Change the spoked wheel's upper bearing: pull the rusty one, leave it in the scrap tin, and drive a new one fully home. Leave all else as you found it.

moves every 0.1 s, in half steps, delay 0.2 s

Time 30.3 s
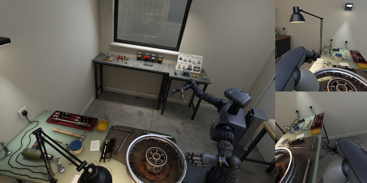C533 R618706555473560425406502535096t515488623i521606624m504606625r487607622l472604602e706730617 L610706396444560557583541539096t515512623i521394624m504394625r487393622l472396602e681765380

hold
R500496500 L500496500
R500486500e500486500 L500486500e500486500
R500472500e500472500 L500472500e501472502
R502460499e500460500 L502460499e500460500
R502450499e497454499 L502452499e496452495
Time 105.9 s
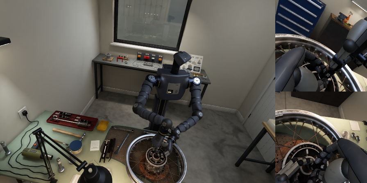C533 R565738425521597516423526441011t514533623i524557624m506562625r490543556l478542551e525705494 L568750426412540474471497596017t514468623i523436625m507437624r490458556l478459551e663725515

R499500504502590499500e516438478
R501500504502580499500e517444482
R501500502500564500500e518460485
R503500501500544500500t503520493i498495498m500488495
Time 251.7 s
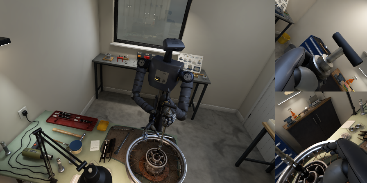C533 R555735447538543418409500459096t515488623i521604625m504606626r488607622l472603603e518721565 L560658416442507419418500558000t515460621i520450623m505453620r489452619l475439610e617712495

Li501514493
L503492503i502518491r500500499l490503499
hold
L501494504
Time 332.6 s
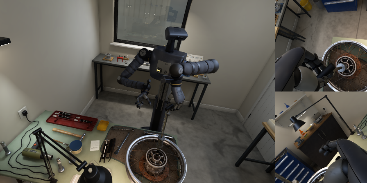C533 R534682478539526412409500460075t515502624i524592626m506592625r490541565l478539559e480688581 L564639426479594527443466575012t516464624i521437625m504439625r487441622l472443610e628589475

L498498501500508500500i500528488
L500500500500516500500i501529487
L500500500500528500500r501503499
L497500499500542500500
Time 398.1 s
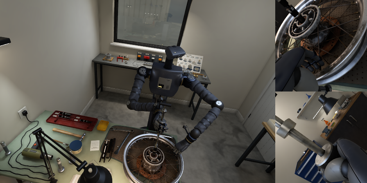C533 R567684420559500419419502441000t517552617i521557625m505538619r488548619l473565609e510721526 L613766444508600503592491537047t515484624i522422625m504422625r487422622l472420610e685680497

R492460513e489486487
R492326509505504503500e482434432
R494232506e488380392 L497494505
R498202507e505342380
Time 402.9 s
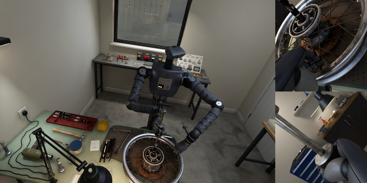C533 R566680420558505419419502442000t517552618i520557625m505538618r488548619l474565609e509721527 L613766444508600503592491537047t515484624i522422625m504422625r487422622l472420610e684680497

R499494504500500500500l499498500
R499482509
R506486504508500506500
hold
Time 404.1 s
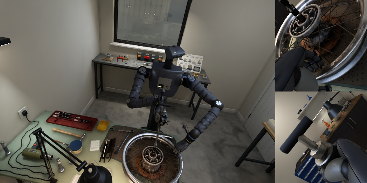C533 R565664420558504419419503442000t517552617i520557625m505538619r488548619l474566609e511708516 L613766444509600503592491537047t515484624i522422625m504422625r487422622l472420610e684680497

R501644510506500504500e491562556
R501634515504500507500e494554552
R499614517e496542546
R497580518e498528532
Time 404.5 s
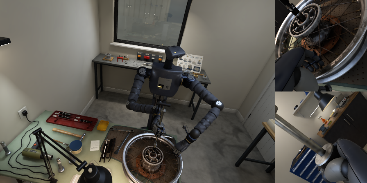C533 R565692420559505420419502441000t517552617i520557625m505538619r488548619l474566609e509720526 L613767444509600503592491537047t515484624i522422625m504422625r487422622l472420610e684680497

R497552518m500498499l498498500e496516520
R497526516
L497496505
hold
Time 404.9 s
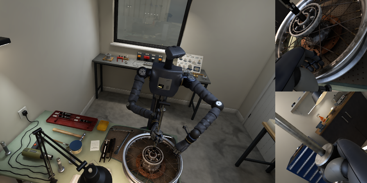C533 R566706421559505420420502441000t517552617i520557625m505538619r488548619l475565609e509727534 L613767444508600503592491537047t515484624i522422625m504422625r487422622l472420610e684680497

hold
L489494512t500504500i499496500m500495500r500496500l500495500
R496504514506500506500 L482494516t500513500i499487500m500487500r500487500l501490500
L487488513l501491499
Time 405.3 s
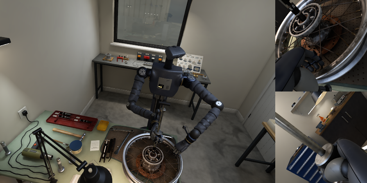C533 R566707421559505420420502441000t517552617i520557625m505538619r488548619l475565609e509728534 L612767444509600503592491537047t515484624i522422625m504422625r487422622l472420610e684680497

L496480506
R496502514 L499466504l500497499
L500452506
R496502514 L498440507
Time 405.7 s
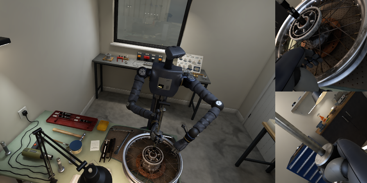C533 R566707421560505420420501440000t517552617i520557625m505538619r488548619l475565609e509728534 L610764445509600503592491537072t515497624i521410625m504410625r487409622l473410609e684679496

L498434507e511464503
L499438504
L499448504
L500464506
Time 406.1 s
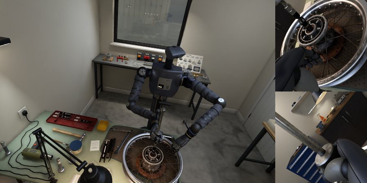C533 R566707421560505420420501440000t517552617i520557625m505538619r488548619l475565609e509728534 L610752445508600503592491537073t515497624i521410625m504410625r487409622l472409608e686673497

L500476506
hold
L499492504
hold
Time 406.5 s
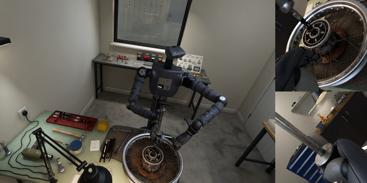C533 R566707421560505420420501440000t517552617i520557625m505538619r488548619l475565609e509728534 L610746445508600503592491537073t515497624i521410625m504410625r487409622l472409608e688669498

hold
L498496507
hold
R501452508
R507366502e498444442
R517278494506502506500e507396401
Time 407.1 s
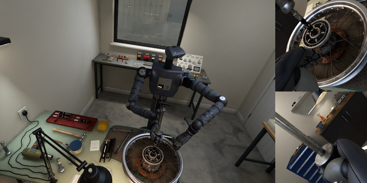C533 R566707421560505420420502440000t517552617i520557625m505538619r488548619l475565609e509728534 L610745445508600503592491537073t515497624i521410625m504410625r487409622l472409608e688669498

R526224489e527350379
R528296491e528376413
R513532500e496510508
R489678523e469600578
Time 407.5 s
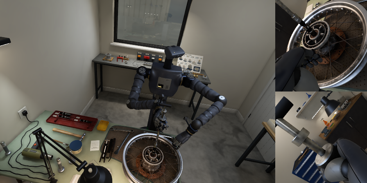C533 R566664419559505419419502441000t517552617i520557625m505538619r488548619l474566609e512708516 L609745446509600503592491537073t515497624i521410625m504410625r487409622l472409608e688669497

R478750530e473616602
R482712523e489586588
R497646511e499550555
R501560508e496516520
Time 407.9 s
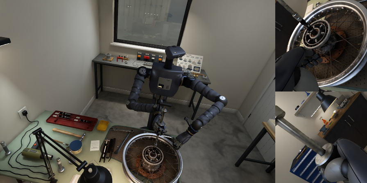C533 R565690421559505420419501441000t517552617i520557625m505538619r488548619l474566609e509722528 L610745446509600503592491537073t515497624i521410625m504410625r487409622l472409608e688669498

R504414507e492464463
R511290503e500412410
R523220492e518362376
R533232485e535342383
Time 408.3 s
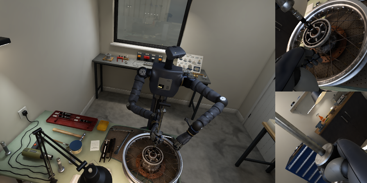C533 R566701420559505420419502441000t517552617i520557625m505538619r488548619l474566609e509726532 L610746445508600503592491537073t515497624i521410625m504410625r487409622l472409608e688669498

R525432494e511450465
R504498501498500501500
R497484509509502501500
hold
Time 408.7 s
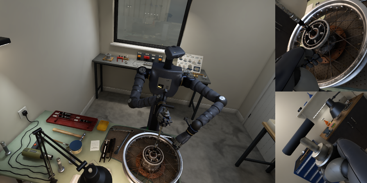C533 R569661417559505419419502441000t516552617i520556625m505538619r488548619l474567609e513706515 L610746444509600503592491537073t515497624i521410625m504410625r487409622l472409608e688669498

hold
hold
hold
hold
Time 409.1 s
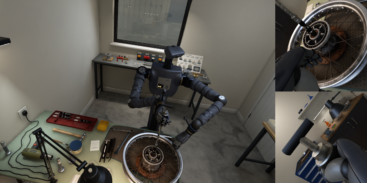C533 R568661418558504419419503442000t516552617i520556624m505538619r488548619l474567609e513706515 L609745446509600503592491537073t515497624i521410625m504410625r487409622l472409608e688669498

hold
R501506502
R503526503
R504568505509498503500e487528519
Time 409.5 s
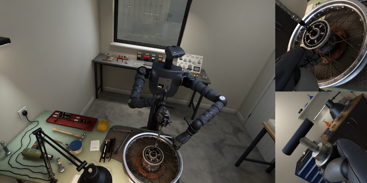C533 R568661418558505419419503442000t516552617i520556624m505538619r488548619l474567609e513706514 L610745445509600503592491537073t515497624i521410625m504410625r487409622l472409608e688669498

R501606504e482546535
R499636504508498504500e485560549
R499648509e489562556
R499640511e492554553
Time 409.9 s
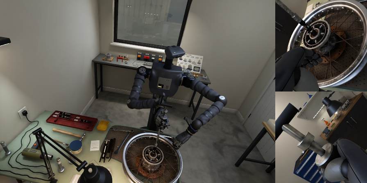C533 R567672420559505419419502441000t516552617i521556625m505538619r488548619l474567609e511713520 L610745446509600503592491537073t515497624i521410625m504410625r487409622l472409608e688669498

R504618511508498506500e497540543
R505586509e499526528
R504556511e499516517
R504528511e498506507
